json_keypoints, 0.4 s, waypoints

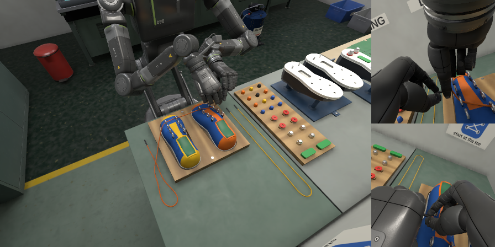R 545 -13 112, 16 29 -95, 98 -13 13, 0, tips 15 39 125, 16 55 125, 6 44 72, -10 40 64, -21 39 57. L 540 12 113, 64 -27 -72, -77 -12 -63, 0, tips 15 -39 125, 16 -55 126, 7 -45 66, -10 -41 59, -22 -41 53. Base. Camera 927 -317 604, -56 24 -80, 45 89 -4
{"right": {"points": [526.0, -47.0, 225.1, 535.0, -11.4, 110.4, 554.7, -13.9, 112.9], "thumb": [14.7, 39.2, 124.7], "index": [16.2, 54.8, 125.5], "middle": [6.5, 43.6, 71.6], "ring": [-9.9, 40.1, 63.7], "little": [-21.1, 39.2, 57.1]}, "left": {"points": [463.7, 44.2, 199.9, 532.3, 10.8, 106.8, 547.6, 13.2, 119.4], "thumb": [14.7, -39.1, 124.6], "index": [16.2, -54.7, 125.9], "middle": [6.7, -44.6, 65.7], "ring": [-9.8, -41.0, 58.6], "little": [-21.6, -40.6, 53.4]}, "base": [0.0, 0.0, 0.000]}

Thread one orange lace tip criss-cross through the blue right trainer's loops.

{"right": {"points": [526.1, -47.0, 225.1, 535.1, -11.4, 110.4, 554.9, -13.9, 112.9], "thumb": [15.7, 48.0, 122.1], "index": [17.0, 47.7, 122.9], "middle": [6.5, 43.7, 65.3], "ring": [-9.8, 40.9, 58.6], "little": [-21.2, 40.3, 53.8]}, "left": {"points": [463.6, 44.2, 199.9, 532.2, 10.8, 106.8, 547.5, 13.2, 119.4], "thumb": [15.8, -46.3, 122.6], "index": [17.3, -47.6, 123.6], "middle": [6.7, -44.6, 65.6], "ring": [-9.9, -41.2, 58.3], "little": [-20.9, -40.3, 53.6]}}
